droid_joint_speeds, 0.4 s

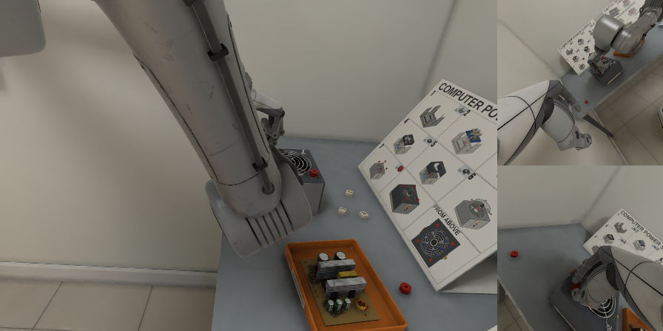R joints 23 11 -54 103 -15 -105 85, 545 -63 112, 4 -2 -100, 85 -52 5, 8, tips 16 37 134, 26 62 135, 6 61 134, -11 46 60. L joints 25 74 -34 136 71 -56 5, 497 256 272, 0 0 -100, -56 83 0, 31, tips 13 -18 134, 16 -84 136, 7 -47 80, -11 -43 71. Torso joints 848. Base. Camera -1 -447 438, 69 52 -50, 63 -77 7

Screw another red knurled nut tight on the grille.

[-0.01, 0.16, -0.05, 0.16, 0.12, 0.22, -0.24, 0.93, 0.000, -0.021, 0.005, 0.003, 0.012, 0.003, 0.001, 0.007, 0.004, 0.000, 0.000, 0.000, 0.00, 0.00, 0.00, 0.00, 0.00, 0.00, 0.00, 0.70, 0.000, 0.000, 0.000, 0.000, 0.000, 0.000, 0.000, 0.000, 0.000, 0.000, 0.000, 0.000, 0.000, 0.000, 0.000, 0.000]
